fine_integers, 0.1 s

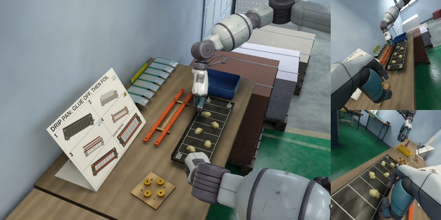R 723 48 80, 0 -4 -100, -17 98 -4, 20, tips 24 31 133, 26 86 135, 8 55 92. L 582 517 163, 10 -14 -99, -57 81 -17, 34, tips 21 -31 153, 30 -85 155, 6 -85 154. Base. Camera 425 1113 962, 31 -71 -64, -92 -40 0
72328,4777,8039,-2725,31286,-612,1954,2398,3059,13340,2552,8631,13509,847,5475,9242,58244,51710,16339,-9296,29362,-2558,3392,2148,-3091,15334,2980,-8525,15492,588,-8522,15441,0,0,0

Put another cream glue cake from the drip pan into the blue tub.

71252,4740,7039,-2714,31285,-615,1971,2402,3037,13341,2554,8636,13504,848,5488,9186,58237,51711,16330,-9297,29363,-2560,3404,2167,-3092,15340,2976,-8547,15496,589,-8543,15449,4,1,-1
